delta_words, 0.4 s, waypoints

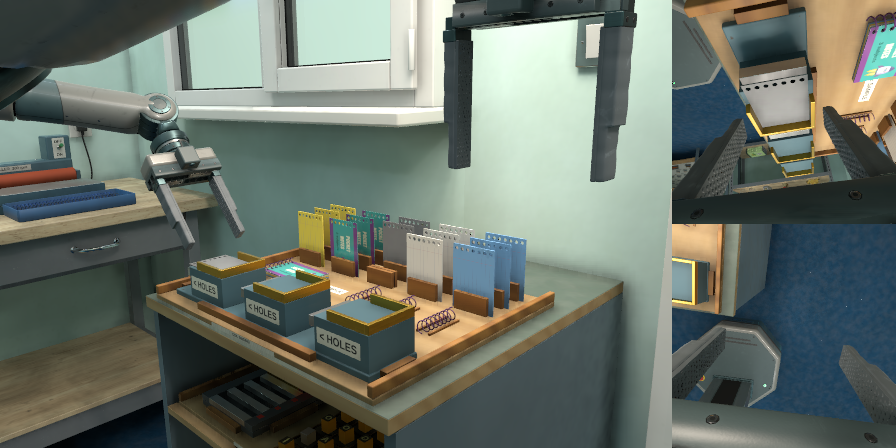R 167 70 530, 0 100 0, 69 0 -72, 128. L -217 242 985, 45 76 -48, 74 -2 67, 86. Base. Camera 360, -1 23 97, 100 3 0

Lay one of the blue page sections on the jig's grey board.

R right 0 tipaway 0 L right 108 up 31 near 50 tipaway 27 cw 20 tipright 1 B500499500
